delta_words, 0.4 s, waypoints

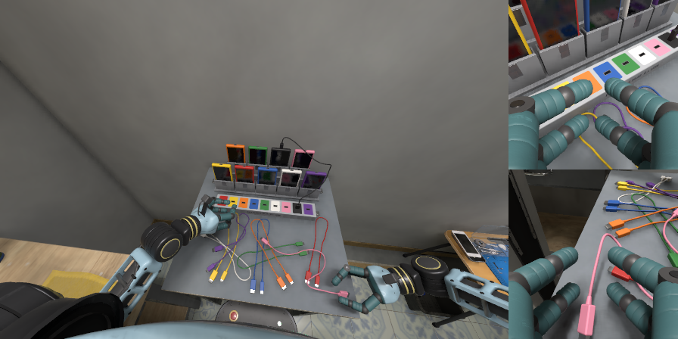R 237 570 63, -93 36 -11, -11 0 99, 24, tips 19 -20 131, 19 20 131, -19 20 131, -19 -21 131. L -88 509 281, 55 52 66, 77 0 -64, 9, tips 19 17 131, 19 -8 127, -19 -12 129, -19 9 128. Base. Camera 621, 0 74 67, 100 0 0

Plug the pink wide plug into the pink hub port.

R up 1t500500500i500499500m500500500r500500500 L right 0 cw 1 close 9t500489495i500513492m500515491r500486491 B500500500
